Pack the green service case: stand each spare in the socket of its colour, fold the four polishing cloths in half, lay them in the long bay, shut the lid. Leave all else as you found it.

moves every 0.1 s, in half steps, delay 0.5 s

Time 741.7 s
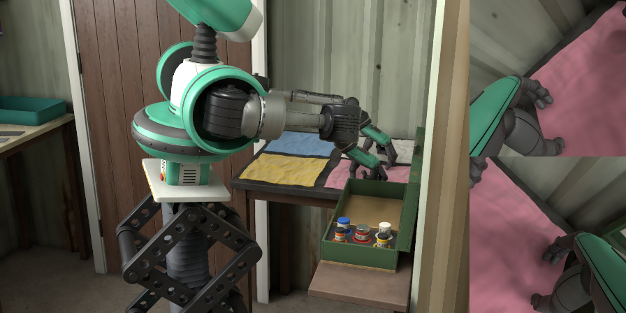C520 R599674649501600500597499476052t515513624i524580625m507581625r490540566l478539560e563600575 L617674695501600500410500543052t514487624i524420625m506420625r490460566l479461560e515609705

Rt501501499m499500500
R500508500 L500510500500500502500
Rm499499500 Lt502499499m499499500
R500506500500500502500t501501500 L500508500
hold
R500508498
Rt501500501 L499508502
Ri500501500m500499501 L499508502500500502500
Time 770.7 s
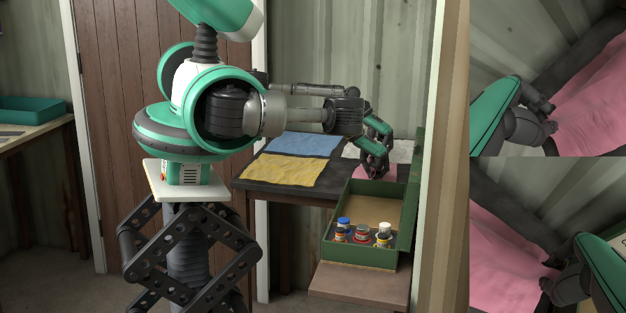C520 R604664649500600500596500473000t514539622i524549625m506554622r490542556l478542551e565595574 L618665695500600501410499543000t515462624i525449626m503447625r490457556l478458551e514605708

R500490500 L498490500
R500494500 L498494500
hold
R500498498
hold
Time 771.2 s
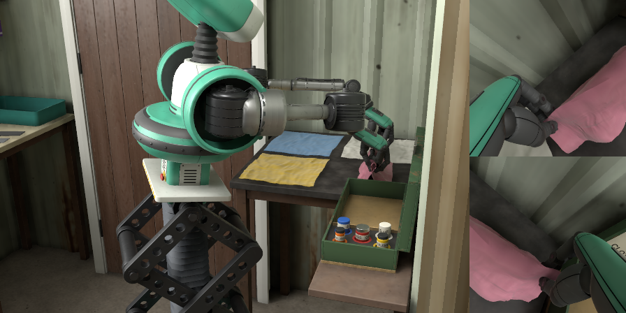C520 R604659649500600500596500473000t514539622i524549625m506554622r490542556l478542551e566592573 L618659695500600501410500543000t515462624i525449626m503447625r490457556l478458551e514603709

hold
hold
hold
hold
hold
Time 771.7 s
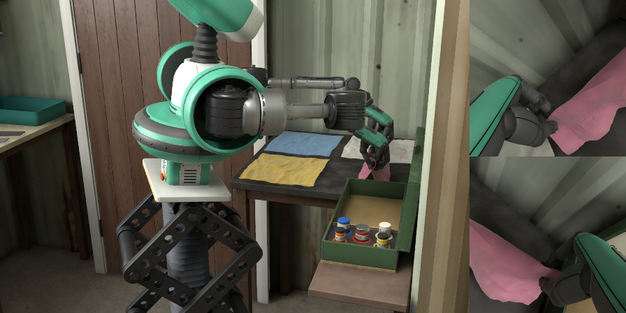C520 R604658649500600500596500473000t514539622i524549625m506554622r490542556l478542551e566591573 L618658695500600501410499543000t515462624i525449626m503447625r490457556l478458551e514603709

hold
hold
hold
hold
R500490500 L500490500
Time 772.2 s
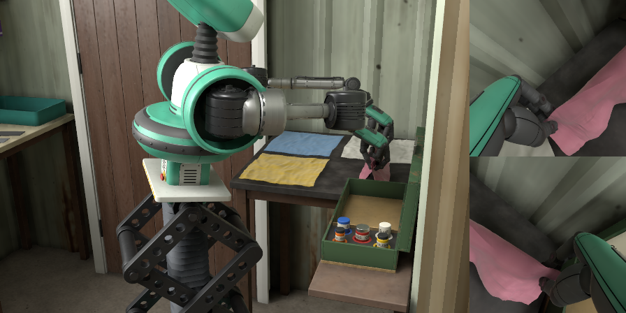C520 R604657649500600500596500473000t514539622i524549625m506554622r490542556l478542551e566591573 L618658695500600500410499543000t515462624i525449626m503447625r490457556l478458551e514603709

R498478500 L500478500
R498464500 L502464500
R496456499500498500500 L501454498
R498446499 L501446498e501474506
R498442499 L501442498e501472506
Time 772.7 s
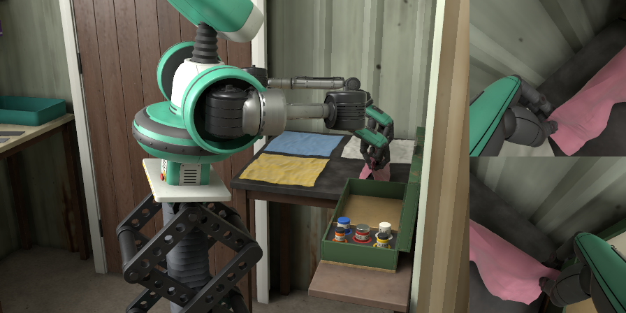C520 R604657649500600500596500473000t514539622i524549625m506554622r490542556l478542551e566591573 L618658695500600500410499543000t515462624i525449626m503447625r490457556l478458551e514603709

R496442501 L501440498e503474503
R496444499500498500500 L500442498e503476503
R494448491 L498450490
R492458481 L495458481500500498500
R490472467500500498500 L490472467499502496500
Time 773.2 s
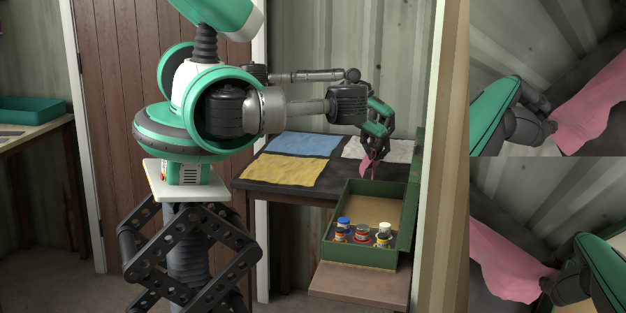C520 R603650649500600500596500474000t514539622i524549625m506554622r490542556l478542551e566587571 L618650694500600500410500543000t515462624i525449626m503447625r490457556l478458551e514599710

R486486456497500497500 L486484456
R483494446497500497500 L483496446497500497500
R483496444497500497500 L483498444
R482498443 L482500443499500496500
R482500443499500496500 L482498443499500496500
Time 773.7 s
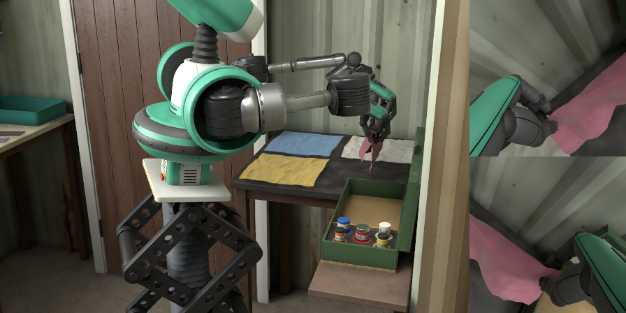C520 R602636648501600500597499475000t514539622i524549625m506554622r490542556l478542551e567580568 L618636693500600500410500543000t515462624i525449626m503447625r490457556l478458551e514593711

R482500441499500496500 L482500443497500497500
R482498443497500497500 L482500443497500497500e497498503
R484498442497500497500 L482500443499500496500
R484498442 L481498445499500496500
R482500443498500499500 L482498443499502496500
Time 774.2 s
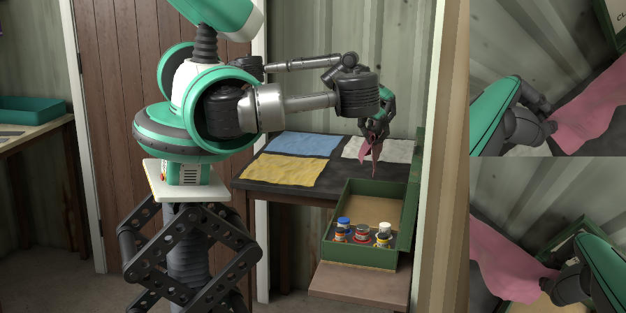C520 R598633634504600499597496475000t514539622i524549625m506554622r490542556l478542551e569578556 L614633679504600499410504543000t515462624i525449626m503447625r490457556l478458551e511594713

R482500443497500497500 L482498443497502497500
R482498443497500497500 L482498443497500497500
R482498443497500497500t505525488 L483500444499500496500
R482498443497500497500 L483498444499500496500
R482500443499500496500 L482500443499500496500
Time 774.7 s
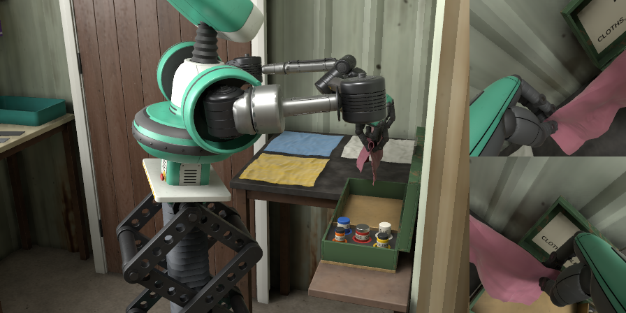C520 R594632619508600498596492475000t514539622i524549625m506554622r490542556l478542551e569577541 L610633664507600498410507543000t515462624i525449626m503447625r490457556l478458551e510594714

R484500442499500496500 L482500443499500496500e512498491
R484500442497500497500 L482500443497500497500
R487502444497502495500 L486500442496500493500
R487504444496502491500 L486504442496500491500
R488506441495500489500 L489506443497500488500
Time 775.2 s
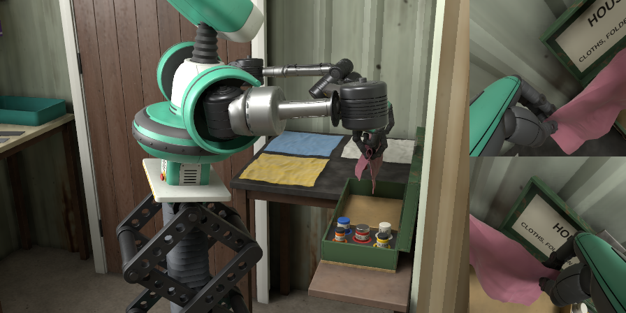C520 R590632604511599496596488475000t514539622i524549625m506554622r490542556l478542551e566576528 L606633649511599497411511543000t515462624i525449626m503447625r490457556l478458551e512596713

R491506443495500489500 L489506445496500491500
R492504450496500491500 L491506451496500491500
R493504461497500495500 L492506459498500492500
R497502478 L495504470499500494500
L495502481
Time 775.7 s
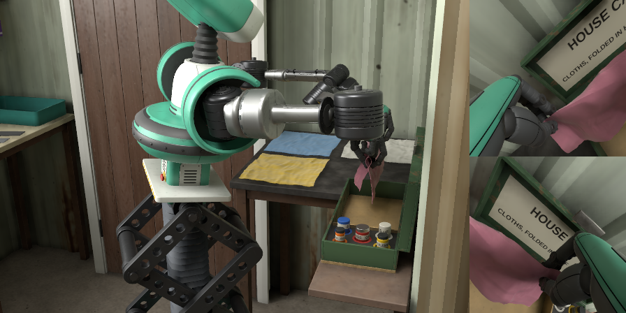C520 R586633589516598495595483475000t514539622i524549625m506554622r490542556l478542551e560577514 L602633634516599494411517543000t515462624i525449626m503447625r490457556l478458551e515597710

L498500492500500498500
hold
hold
hold
hold
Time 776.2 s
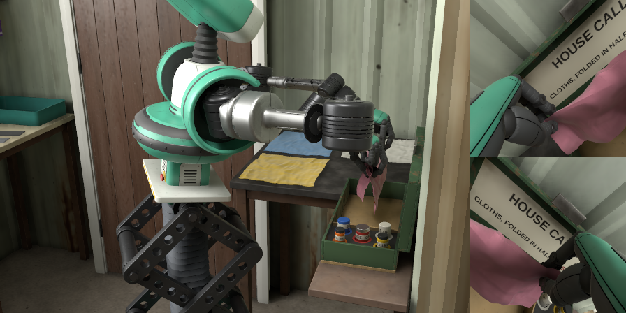C520 R585634577523597492594476476000t514539622i524549625m506554622r490542556l478542551e554579503 L600634622523597492413525542000t515462624i525449626m503447625r490457556l478458551e518601705

hold
L498498500
hold
hold
hold
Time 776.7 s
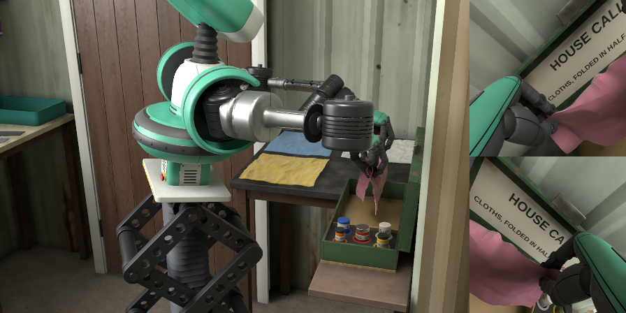C520 R585634577523597492594476476000t514539622i524549625m506554622r490542556l478542551e554579503 L600635621524597492413525542000t515462624i525449626m503447625r490457556l478458551e518602705

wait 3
R501504498500500498500 L502504500500500498500
R503508497499500496500 L504508499
R505514495499500494500 L507516496497500497500
R506518492499500494500 L509518496497502495500
R510522491499500494500 L511522495497502495500
R512526491496500493500 L513524495499500494500e499510496
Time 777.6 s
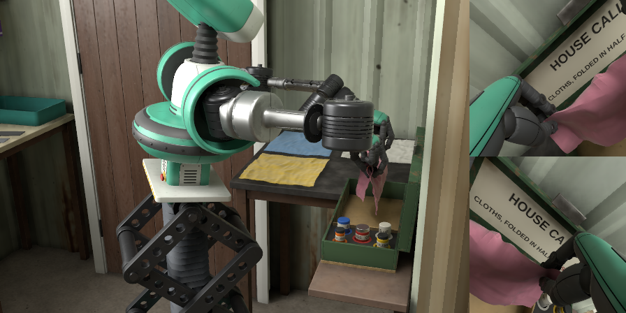C520 R585634577523597492594476476000t514539622i524549625m506554622r490542556l478542551e554579503 L600634621524597492413525542000t515462624i525449626m503447625r490457556l478458551e518602705

R512526491496500493500 L515526492498500492500
R510526489498500492500 L513526495496500493500
R508526492498500492500 L511526495496500493500
R508526492498500492500 L512524497496500493500
R507528494498500492500 L510526498498500492500
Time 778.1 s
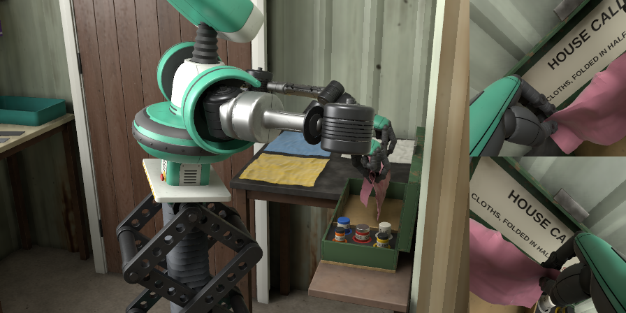C520 R586637576527596491593472476000t514539622i524549625m506554622r490542556l478542551e554581503 L602638620527596490414529542000t515462624i525449626m503447625r490457556l478458551e518604705

R505528497499500494500 L506528499499498494500
R503530497497500495500e512504516 L504530499499500494500
R502530500497502495500e520490522 L502528500497500495500
R502526500499500494500e520480532 L502524500497500495500
R500520500499500494500e518478525 L502520500499500494500
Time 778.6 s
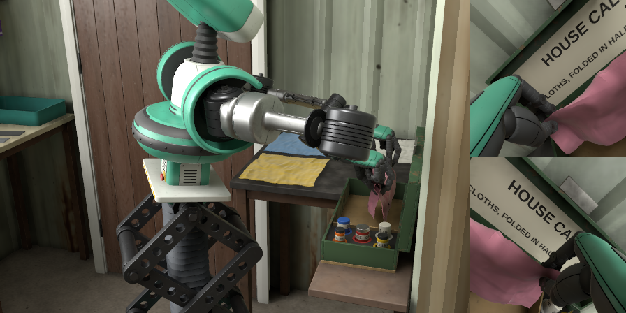C520 R590645574534593488591465477000t514539622i524549625m506554622r490542556l478542551e554584503 L606645618533593487416535542000t515462624i525449626m503447625r490457556l478458551e517609703

R500514498e512484518 L500514500
R500510498e507494513 L500510500500500498500
Re504494507 L500504500
L500502500
hold
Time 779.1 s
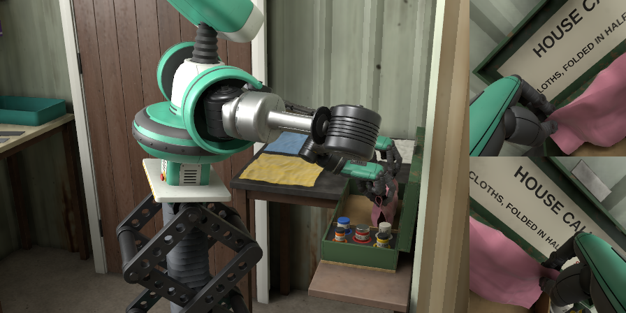C520 R591652573539591486588459478000t514539622i524549625m506554622r490542556l478542551e557583508 L607652618538591486418540540000t515462624i525449626m503447625r490457556l478458551e515615702

hold
hold
hold
hold
hold
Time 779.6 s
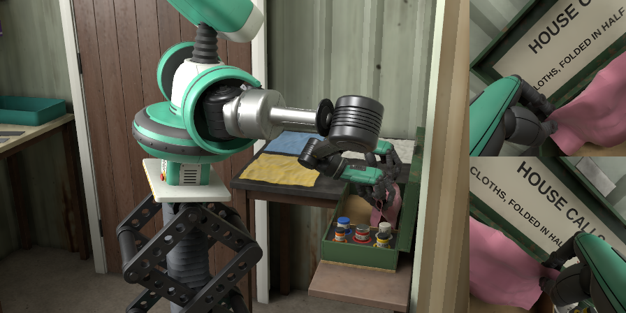C520 R591655573540591486588458478000t514539622i524549625m506554622r490542556l478542551e559581511 L607655618540591485419542540000t515462624i525449626m503447625r490457556l478458551e515617701

R503502497 L502500500
R505502497 L506502499
R509504496 L509504496
R511506495 L511506495
R509510496e503492503 L508508498500498500500
R501512498e506490509 L502512500
R496512501e508496515 L494512501
R489512505e508504517 L489512505
R485512506e510502514 L485510506
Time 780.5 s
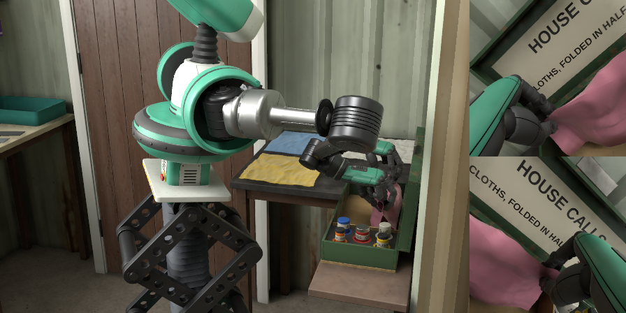C520 R592655572540591486588458478000t514539622i524549625m506554622r490542556l478542551e559581511 L608655617540591485419542541000t515462624i525449626m503447625r490457556l478458551e515617700

R483510506 L483510506
R483508506 L483510506
R481506507 L483508506
R481508507 L483506506
R481508507 L481508508
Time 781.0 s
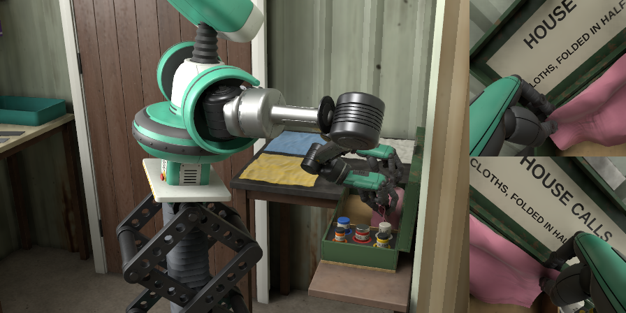C520 R592658572540591486588458478000t514539622i524549625m506554622r490542556l478542551e560580513 L608658617540591486418542540000t515462624i525449626m503447625r490457556l478458551e515618699

R483508506 L481510508
R483510506 L483510506
R483510506 L485508506
R482510504 L483510506
R483510506 L483512506
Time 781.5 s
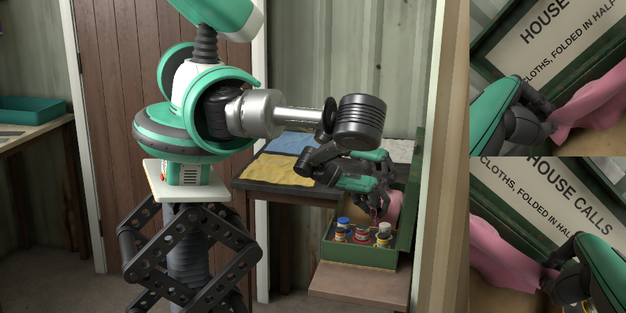C520 R588661574540591486588458478000t514539622i524549625m506554622r490542556l478542551e562582517 L604661619540591486419542540000t515462624i525449626m503447625r490457556l478458551e511620702

R485512506e507506521 L485512506e490498509
R487510505 L487510505
R488508503 L491508504
R492506502 L492508502
R494504501 L494504501
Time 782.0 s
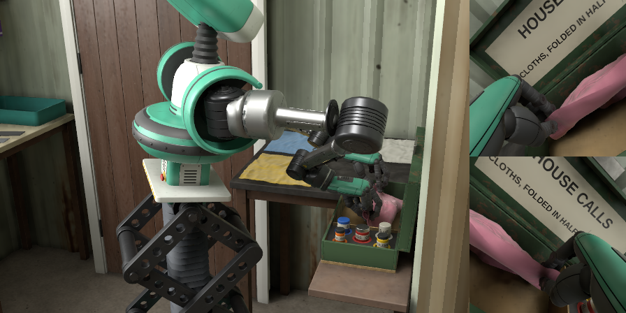C520 R583663575540591486588458478000t514539622i524549625m506554622r490542556l478542551e564585520 L599663620540591486418542540000t515462624i525449626m503447625r490457556l478458551e507622704

hold
hold
R500500500
hold
Rt505525489 Lm502514492
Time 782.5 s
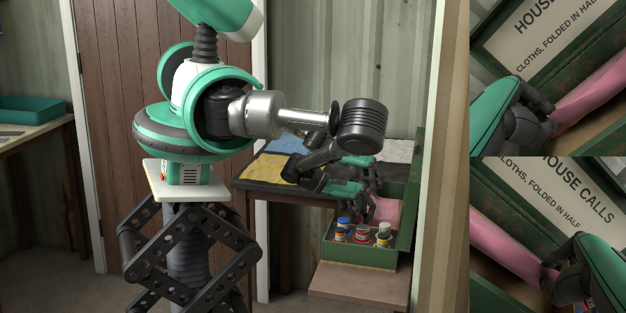C520 R580666577540591486588458478000t514539622i524549625m506554622r490542556l478542551e565587524 L596666622540591486418542540000t515462624i525449626m503447625r490457556l478458551e505622705

Rt504517493i497490495m500497498r500500502l500499501 Lt503477490i496511495m502509494r500501502l500501501
Rt502502499i499504499m500505501r500498506l501498506 Lt501495497i499497498m502498498r500502507l500501503
Rt501491502i501513500m501510503l501498505 Lt500508500i500488500m502490500r500502506l501503506
Rt501488503i500514501m501510503r500499507l500499503 Lt500511501i499489499m502490500l501502507
Rt501488503i499512500l500500502 Lt500512502i499489500m501492501r500500502
Rt500495501i499504500m500502501r500500502l500500502 Lt500505501i499495500m500497501r500500502
Rt500499500r500500502 Lt500501500i500498500r500500502
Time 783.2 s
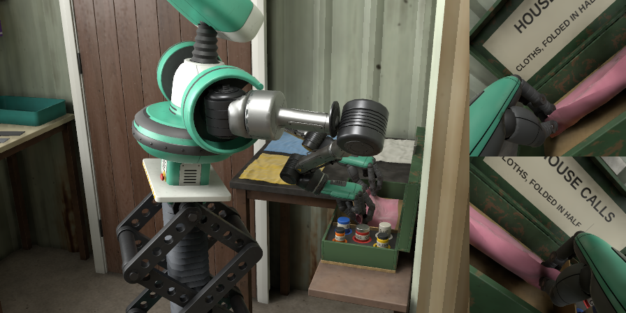C520 R580666577540591486588458478000t514540622i524549625m506554622r490542556l478542551e565587524 L596666622540591486418542540000t515462624i525449626m504447625r490457556l478458551e505622705

Rl500500502 Lt500499500i500501500m500501500r500500502
Lr500500502
hold
hold
hold
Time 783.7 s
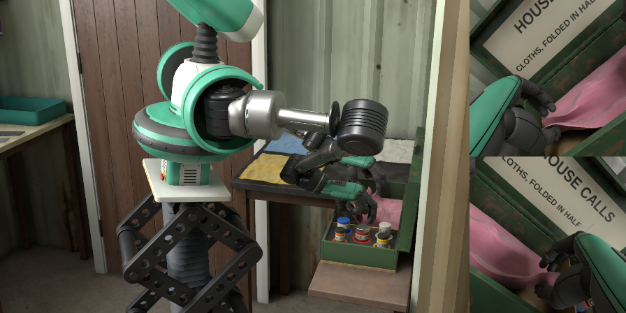C520 R580666577540591486588458478022t515528625i523565625m507565625r490541565l479539557e565587524 L596666622540591486418542540023t515472625i523435625m507434625r490460563l479461559e505622705

R498494500 L498494500
R496488501 L496488501
R494480501500500502500 L495480503500500502500
R492474502501500504500 L493476504503502503500
R490470502501500506500 L491470504503502505500
R491468504501500506500 L488468503503500505500
R491468504502500508500 L489468505502500508500
R488468503502500510500 L489466505502500508500
